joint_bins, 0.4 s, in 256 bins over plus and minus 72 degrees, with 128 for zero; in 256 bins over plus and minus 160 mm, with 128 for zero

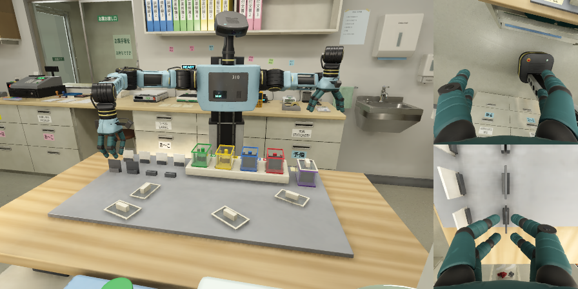R joints 99 63 -103 74 96 -86 21, 525 -437 939, 0 1 -100, 98 -18 0, 17, tips 18 -17 131, 19 16 131, -19 16 131, -19 -17 131. L joints 116 103 -88 125 -78 115 -65, 301 419 1065, 0 0 -100, 0 -100 0, 112, tips 19 66 131, 19 -66 131, -19 -66 131, -19 66 131. Torso joints 674. Base. Camera 1382 -48 1281, -94 -1 -34, -1 100 0

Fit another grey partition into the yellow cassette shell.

128 128 128 128 128 128 128 38 128 128 128 128 128 128 128 128 128 128 128 128 128 128 128 128 128 128 128 255 128 128 128 128 128 128 128 128 128 128 128 128 128 128 128 128
